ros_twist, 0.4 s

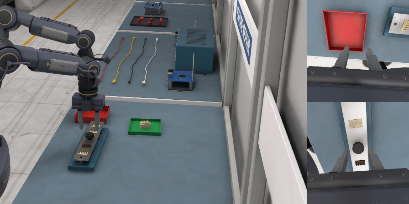R 483 -29 98, 0 0 -100, 97 -24 0, 46. L 478 230 127, 0 0 -100, -21 -98 0, 40. Camera 470 -1727 886, 13 92 -38, 99 -13 3

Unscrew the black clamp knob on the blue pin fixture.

right_twist: {linear: {x: 0.001, y: 0.000, z: -0.033}, angular: {x: 0.00, y: 0.00, z: 0.00}}
right_gripper: {position: 0.046}
left_twist: {linear: {x: 0.000, y: 0.000, z: 0.000}, angular: {x: 0.00, y: 0.00, z: 0.00}}
left_gripper: {position: 0.040}
